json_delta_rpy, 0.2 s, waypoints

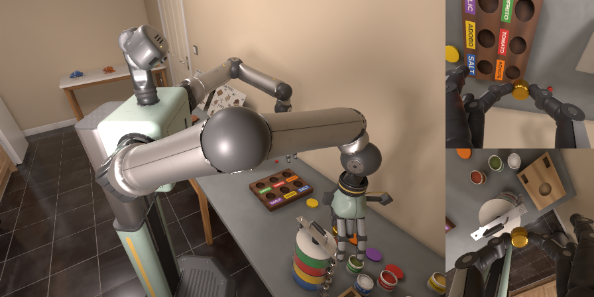R 604 -198 1113, -1 0 -100, 10 -99 0, 19, tips 0 -20 144, 23 78 145, 0 17 146, -23 78 145. L 496 377 973, 1 0 -100, -66 75 0, 19, tips 0 21 144, 23 -77 145, 0 -16 146, -23 -77 145. Base. Camera 393 -649 1665, -15 82 -55, 99 13 -7

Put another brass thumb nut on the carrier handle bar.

{"right": {"position": {"x": -0.3, "y": -0.1, "z": 0.6}, "rotation": {"roll": 0.1, "pitch": 0.0, "yaw": -0.1}, "grip": 0.04, "thumb": {"thumb_x": 0.0, "thumb_y": 29.8, "thumb_z": -15.7}, "index": {"index_x": 0.0, "index_y": -0.2, "index_z": 0.4}, "middle": {"middle_x": 0.0, "middle_y": -44.0, "middle_z": -30.0}, "ring": {"ring_x": 0.0, "ring_y": 0.2, "ring_z": -0.1}}, "left": {"position": {"x": 4.7, "y": -50.7, "z": 18.5}, "rotation": {"roll": -0.1, "pitch": 0.0, "yaw": -6.1}, "grip": 0.04, "thumb": {"thumb_x": 0.0, "thumb_y": -29.5, "thumb_z": -14.7}, "index": {"index_x": 0.0, "index_y": -0.1, "index_z": -0.1}, "middle": {"middle_x": 0.0, "middle_y": 43.9, "middle_z": -29.9}, "ring": {"ring_x": 0.0, "ring_y": 0.7, "ring_z": -0.1}}, "base": {"forward": 0.6, "left": -0.2, "turn_left": -0.1}}
